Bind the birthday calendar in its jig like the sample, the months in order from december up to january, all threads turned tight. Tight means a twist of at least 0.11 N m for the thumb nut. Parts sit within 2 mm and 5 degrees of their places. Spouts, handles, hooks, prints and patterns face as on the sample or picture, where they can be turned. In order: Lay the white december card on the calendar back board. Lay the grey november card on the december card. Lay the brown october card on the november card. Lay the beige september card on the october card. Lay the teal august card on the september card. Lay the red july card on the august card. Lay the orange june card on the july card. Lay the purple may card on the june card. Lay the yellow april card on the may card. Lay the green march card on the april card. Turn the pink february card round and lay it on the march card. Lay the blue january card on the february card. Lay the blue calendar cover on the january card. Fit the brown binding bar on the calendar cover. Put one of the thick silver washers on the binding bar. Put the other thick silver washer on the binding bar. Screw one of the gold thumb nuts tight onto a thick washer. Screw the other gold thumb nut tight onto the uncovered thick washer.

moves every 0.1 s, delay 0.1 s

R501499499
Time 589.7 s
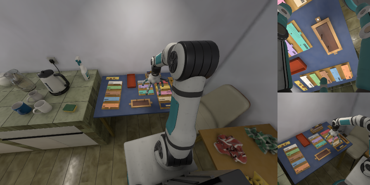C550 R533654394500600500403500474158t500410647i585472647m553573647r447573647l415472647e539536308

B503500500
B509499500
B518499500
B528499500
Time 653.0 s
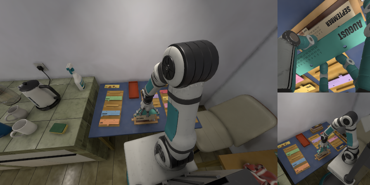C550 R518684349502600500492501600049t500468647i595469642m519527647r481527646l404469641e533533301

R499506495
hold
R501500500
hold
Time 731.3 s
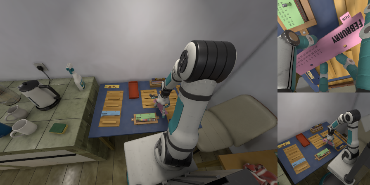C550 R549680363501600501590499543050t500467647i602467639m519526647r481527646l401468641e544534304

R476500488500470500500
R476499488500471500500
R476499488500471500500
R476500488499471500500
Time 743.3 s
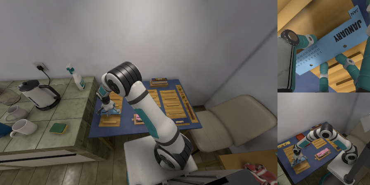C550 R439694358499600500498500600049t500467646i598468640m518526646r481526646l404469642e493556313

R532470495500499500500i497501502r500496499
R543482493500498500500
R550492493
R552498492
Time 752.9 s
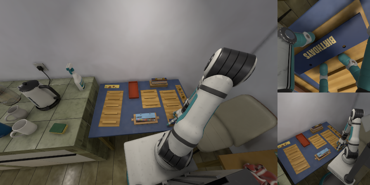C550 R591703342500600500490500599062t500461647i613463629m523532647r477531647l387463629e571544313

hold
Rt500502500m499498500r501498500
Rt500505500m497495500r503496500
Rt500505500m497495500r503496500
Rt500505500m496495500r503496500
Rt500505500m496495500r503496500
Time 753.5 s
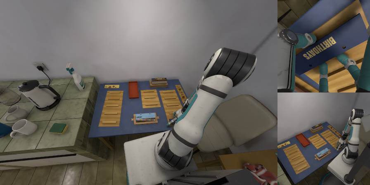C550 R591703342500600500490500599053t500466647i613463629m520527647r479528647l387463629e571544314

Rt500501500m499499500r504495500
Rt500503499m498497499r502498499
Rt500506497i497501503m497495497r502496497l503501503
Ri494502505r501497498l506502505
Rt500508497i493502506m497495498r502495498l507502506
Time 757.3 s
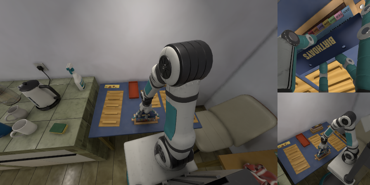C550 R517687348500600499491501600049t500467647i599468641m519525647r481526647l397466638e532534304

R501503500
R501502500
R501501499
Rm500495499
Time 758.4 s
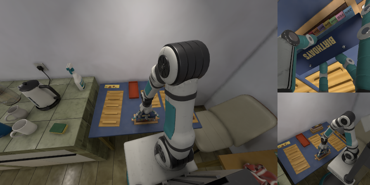C550 R517688348500600499491501600049t500467647i599468641m519525647r481526647l397466638e531535305

hold
hold
R501507499
R500513499
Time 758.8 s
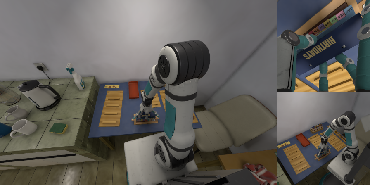C550 R518689349500600499491501600049t500467647i599468641m519525647r481526647l397466638e531535305

R500513499
R501508499
R501504499
hold
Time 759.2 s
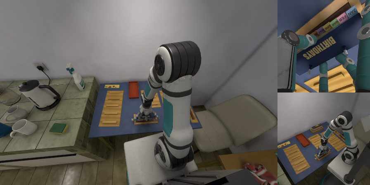C550 R517694348500600499491501600049t500467647i599468641m519525647r481526647l397466638e530537310

hold
hold
Rt500499501i507498495m504502501r496502502l498500499
Rt500482505i506498496m512514504r486518506l495499496
Rt500461505i511496491m526536503r476533504l492498493
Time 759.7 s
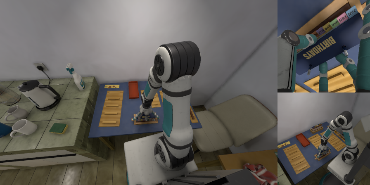C550 R517694348500600499491501600053t500465648i602467639m521527648r479527648l396466637e530537310

Rt500451499i506498495m528541499r474539498
Rt500467496i505498496m519529497r484524497l493497494
Rt500481495i505499496m511517495r488518495
Rt500491497i504499496
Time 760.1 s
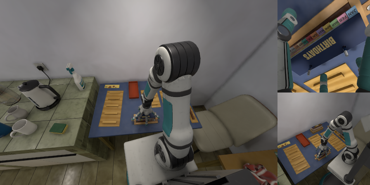C550 R517694348500600499491501600149t500416649i610464632m549567649r452565650l390464632e530538310

Rr496506497
R501498499t500505499m500500499r500500498l499500499
R501490499t500511499m498497499r503496499l499500499
R501482499t500512500m496494500r504494500
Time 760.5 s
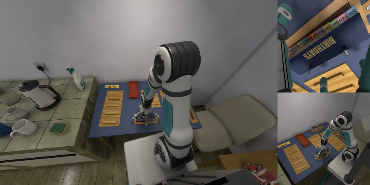C550 R517693348500600499491501600158t500414647i613464629m552571647r448571647l388463630e530537310

R502476499t500510500m495493500r505493500
R505475500500499499500t500507500m494492500r506492500
R516481503500495499500t500505500m494491500r506492500
R529489505500490500500t500504500m494491500r506492500
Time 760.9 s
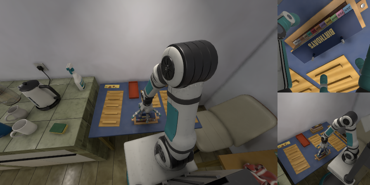C550 R520683349501600500488501599132t500427647i613463629m544560647r456560647l387463629e534532300

R540495506500486500500t500504500m494491500r506491500
R545498507500483500500t500505500m493491500r507491500
R546499507500482500500t500506500m493491500r507491500
R546500507500482500500t500507500m493491500r507491500
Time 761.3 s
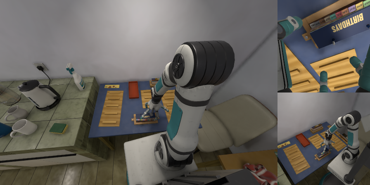C550 R536682352500600499468501595113t500432647i613463629m537551647r463551647l387463629e539532299

R546500507500482499500t500508500m493491500r506491500
R546499507500482499500t500508500m493491500r507491500
R546499507500482499500t500508500m493491499r507491499
R546499507500483499500t500508500m493491495r507490495
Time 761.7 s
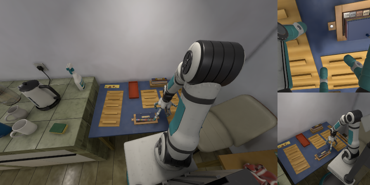C550 R558681356500600500441501580086t500443647i613463629m528539647r472539647l387463629e548533302

R546500507500483499500t500509500m493491491r507490491
R546500507500482499500t500510500m494491489r506491489
R546499507500482499500t500511496m494492491r506492491
R546499507500482500500t500511492m494492495r506492495
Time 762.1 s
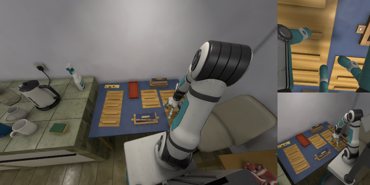C550 R575681359500600500424501564061t500454647i613463629m520528636r480528636l387463629e553535304

R545499507501482500500t500510489m495492498r505492498
R545500507501482499500t500510490m496494499r504495499
R545500507500482499500t500510493m498497499r502497499
R545500507500482499500t500509497
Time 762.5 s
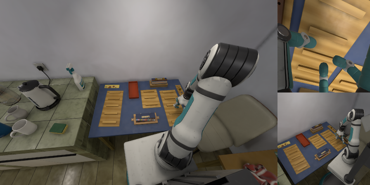C550 R597681363500600500408500538036t500470634i613463629m514519633r486520633l387463629e564539308

R545502507500482499500t500507499
R544506507500482499500t500495502i498500502m499498499r501498499l502501501
R540515506500482500500t500492501i500500501m499500500r500499500l500501500
R535522505500483500500t500498499m500501500r500501500l499500499
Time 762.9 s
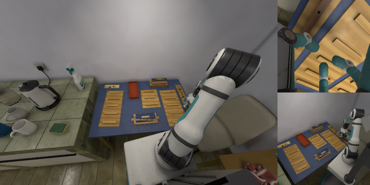C550 R616685366500600500401500512035t500469634i613463629m513518632r486518632l389464630e575546313

R524527503500485499500t500506498m500501500r500501500
R513527501501487499500t500504499
R504521500501492499500t500502500
R500513499500496499500
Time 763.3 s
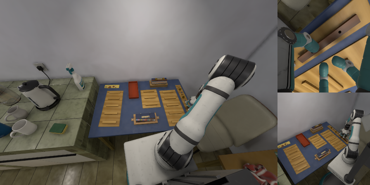C550 R623696367500600500400500493033t500473632i611464631m513519632r486519632l387464629e582554319

R499505499t500503499i500500499m499498499r501498499l502500502
Rt500502500i501500498m501500500r500500501l500499500
Rt500501500m500499500r500499500
R499499499t500501501i502499498m501501501r499501501l499500500
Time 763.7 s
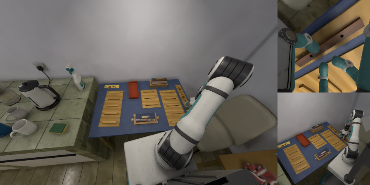C550 R623698367501600500400501491031t500475632i609465633m514519632r486519633l387463629e583555319

Rt500501500i502499498
hold
R499499499i504499496
R498499499
hold
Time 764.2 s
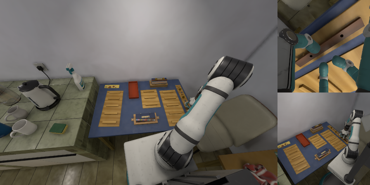C550 R623698367501600500400501492032t500476632i608465633m514519633r486519633l388464630e583554319

hold
hold
R499505497502500501500
R499512496503499501500
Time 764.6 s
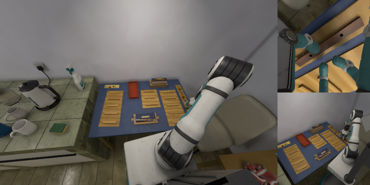C550 R623699367500600501400500491032t500476632i609465633m514519633r486519633l389464630e583555319

R499516496503499500500
R499516498
R499511499
R499506500
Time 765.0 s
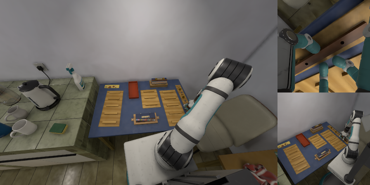C550 R623705366500600503400500491032t500476632i609465633m514519633r486519633l389464631e585557321

R499502499
hold
Ri503499498
Ri503499497
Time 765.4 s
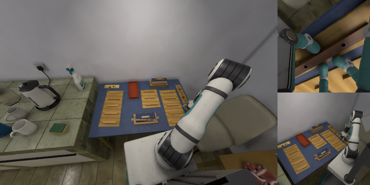C550 R623706366500600503400500491032t500476632i609465633m514519633r486519633l389464631e586558322

Rt500502500i504498496m499498500r501498500
Rt500505500i503499497m497496500r503496500
hold
Rt500504500m497496499r504496499
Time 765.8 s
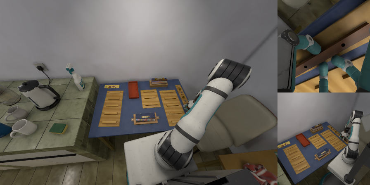C550 R623706366500600504400500491026t500479632i612463629m513517633r487517633l389464631e586558321

Rt500504500m497496499r504495499
Rt500504500m497496500
Rt500499500m499498500r500499500
Rt500501498i499500501m499499498r501499498l499500499
